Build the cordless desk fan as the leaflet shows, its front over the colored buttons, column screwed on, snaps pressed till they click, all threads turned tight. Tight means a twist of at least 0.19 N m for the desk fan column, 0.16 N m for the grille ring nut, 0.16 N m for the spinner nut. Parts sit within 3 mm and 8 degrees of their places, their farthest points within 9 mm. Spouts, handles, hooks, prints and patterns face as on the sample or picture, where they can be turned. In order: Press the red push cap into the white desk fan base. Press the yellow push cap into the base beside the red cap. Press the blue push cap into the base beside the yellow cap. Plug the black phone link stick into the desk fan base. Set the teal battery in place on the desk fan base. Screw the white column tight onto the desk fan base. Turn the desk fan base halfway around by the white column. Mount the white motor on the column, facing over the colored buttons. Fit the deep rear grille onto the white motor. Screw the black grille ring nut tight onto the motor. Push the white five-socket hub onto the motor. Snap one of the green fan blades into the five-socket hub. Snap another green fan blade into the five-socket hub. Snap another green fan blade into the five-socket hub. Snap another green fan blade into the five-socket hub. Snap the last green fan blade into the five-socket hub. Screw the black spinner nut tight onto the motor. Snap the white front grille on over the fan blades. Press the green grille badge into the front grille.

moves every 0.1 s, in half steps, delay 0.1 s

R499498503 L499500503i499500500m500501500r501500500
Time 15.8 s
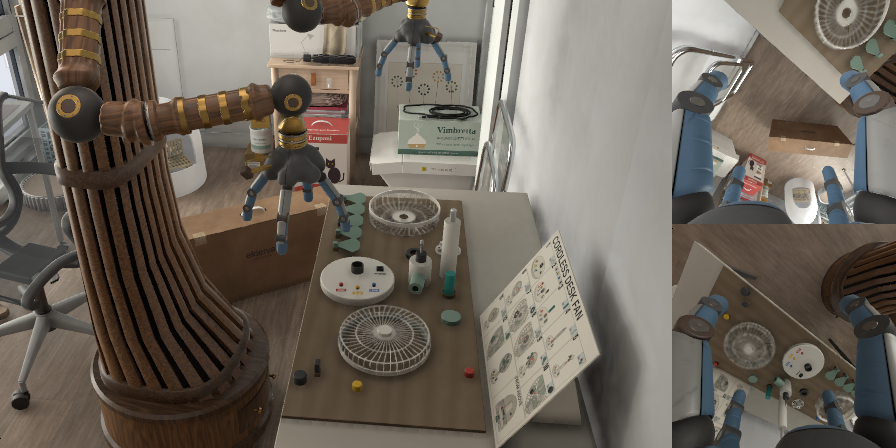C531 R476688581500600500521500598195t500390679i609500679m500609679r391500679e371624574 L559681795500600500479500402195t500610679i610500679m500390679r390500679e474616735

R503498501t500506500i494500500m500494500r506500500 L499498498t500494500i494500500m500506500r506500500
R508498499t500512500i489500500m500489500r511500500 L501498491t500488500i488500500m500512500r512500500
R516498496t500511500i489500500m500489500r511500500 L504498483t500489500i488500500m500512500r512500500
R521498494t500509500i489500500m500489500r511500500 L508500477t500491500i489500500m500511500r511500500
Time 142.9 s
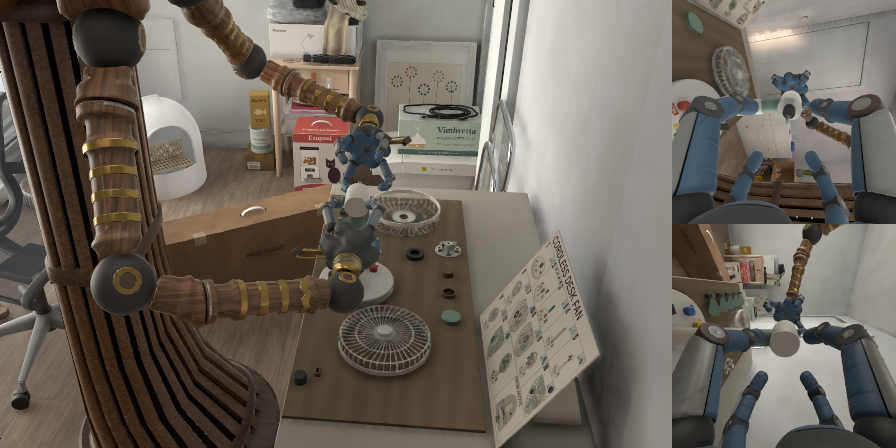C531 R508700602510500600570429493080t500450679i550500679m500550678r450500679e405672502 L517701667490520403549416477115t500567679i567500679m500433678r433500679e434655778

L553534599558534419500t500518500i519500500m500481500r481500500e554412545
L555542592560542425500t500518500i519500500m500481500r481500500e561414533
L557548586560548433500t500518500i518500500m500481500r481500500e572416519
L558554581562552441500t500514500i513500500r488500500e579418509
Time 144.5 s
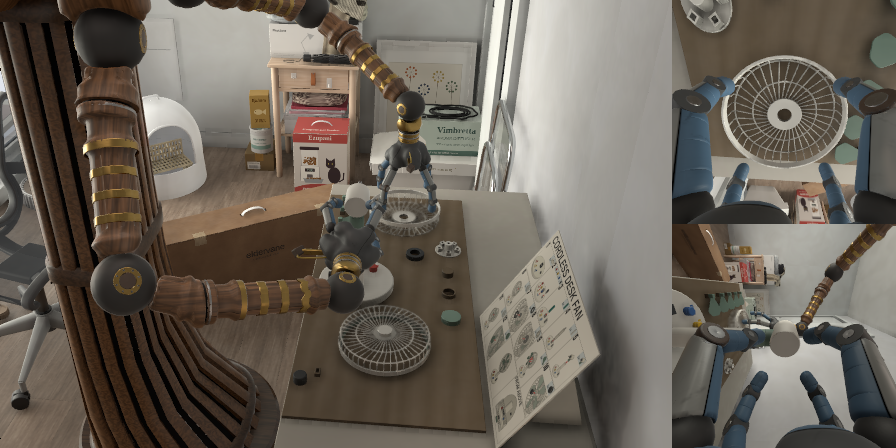C531 R508700602510500600570429493080t500450679i550500679m500550678r450500679e405672502 L549746715500600500428500431180t500600679i600500679m500401679r401500679e478623771

hold
hold
L498498499t500502499i502500499m500498499r497500499
Lt500512496i512500496m500488496r487500496
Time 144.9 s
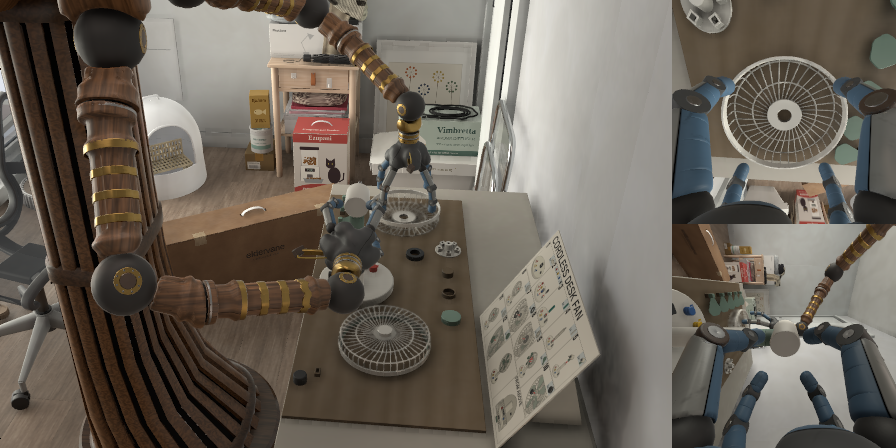C531 R508700602510500600570429493080t500450679i550500679m500550678r450500679e405672502 L549747715500600500428500430182t500601678i601500679m500400678r400500679e478623771

Lt500524489i526500490m500474490r474500490
Lt500529484i533500485m500467485r467500485
Lt500524485i527500486m500472486r473500486
Lt500515490
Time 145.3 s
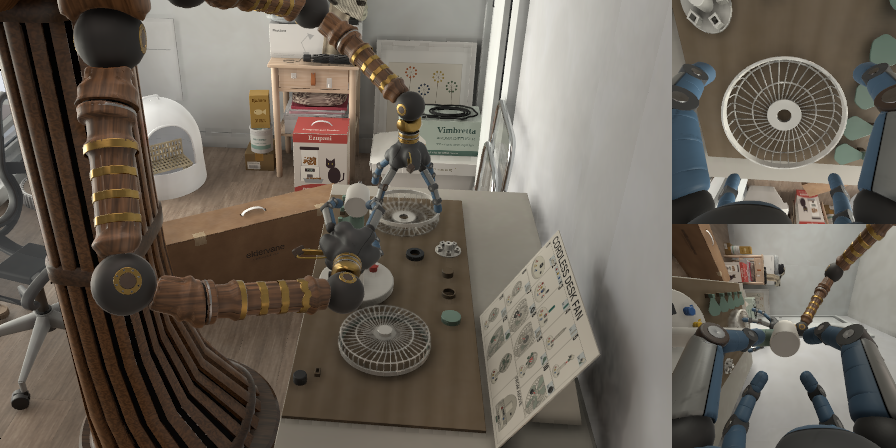C531 R508700602510500600570429493080t500450679i550500679m500550678r450500679e405672502 L549747715500600500428500430195t500630664i631500666m500369666r369500666e478623771

hold
Lt500502498
hold
Lt500492507i494500503m500506503r506500503
Lt500494506
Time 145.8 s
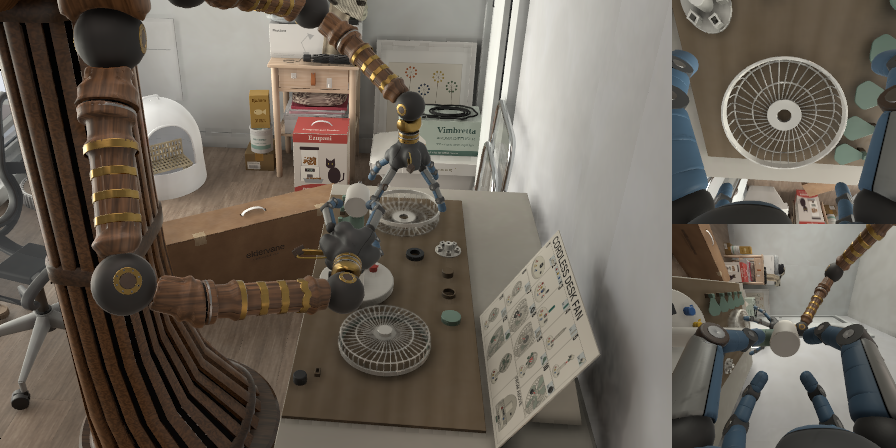C531 R508700602510500600570429493080t500450679i550500679m500550678r450500679e405672502 L549747715500600500428500430195t500635660i636500663m500363662r364500663e478623771

Li494500503m500506503r506500503
Lt500500499i499500500m500501500r500499500
Lt500495502i492500504m500508504r508500504
Lt500498501i498500501m500502501r502500501
Lt500497502i493500504m500507504r506500504
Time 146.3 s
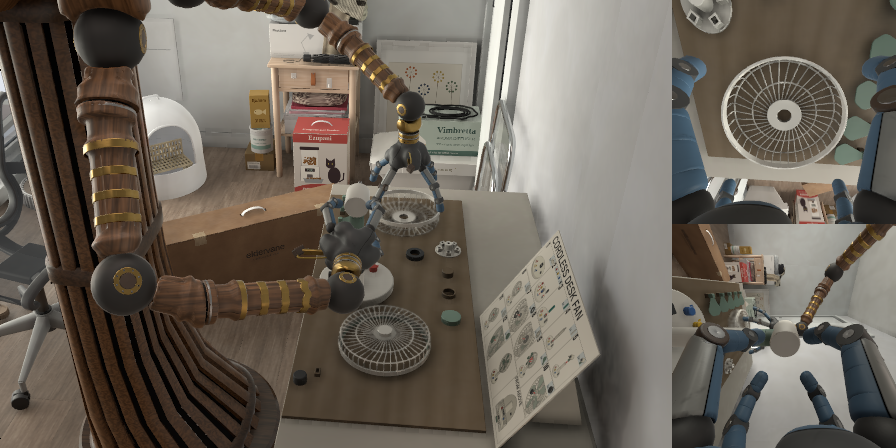C531 R508700602510500600570429493080t500450679i550500679m500550678r450500679e405672502 L549747715500600500428500430195t500628666i627500667m500372666r372500667e478623771

Lt500490506i483500508m500517508r517500508
Lt500501500i502500499m500499499r499500499
Li506500497m500495497
L498504501
